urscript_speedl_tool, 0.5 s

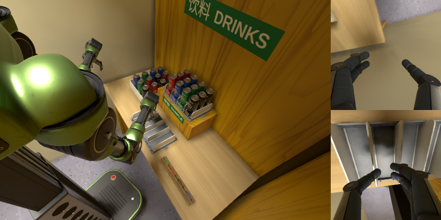R -62 905 681, 8 99 -9, 56 -11 -82, 20, tips 0 -19 145, 12 18 146, -12 18 146. L -505 799 1056, -1 97 26, -97 5 -24, 72, tips 0 45 146, 12 -44 146, -12 -44 147. Base. Camera 1010, 5 77 64, 100 -6 0

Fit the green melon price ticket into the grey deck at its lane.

speedl(in_tool([-0.039, 0.177, 0.015, 0.00, 0.25, -0.98]), a=5) # right
rq_move(212) # right
set_thumb([0.000, 0.000, 0.000]) # right
set_index([0.000, 0.000, 0.000]) # right
set_middle([0.000, 0.002, 0.002]) # right
speedl(in_tool([0.000, 0.000, 0.000, 0.00, 0.00, 0.00]), a=5) # left
rq_move(108) # left
set_thumb([0.000, 0.000, 0.000]) # left
set_index([0.000, 0.000, 0.000]) # left
set_middle([0.000, 0.000, 0.000]) # left
set_base([0.000, 0.000, 0.000])
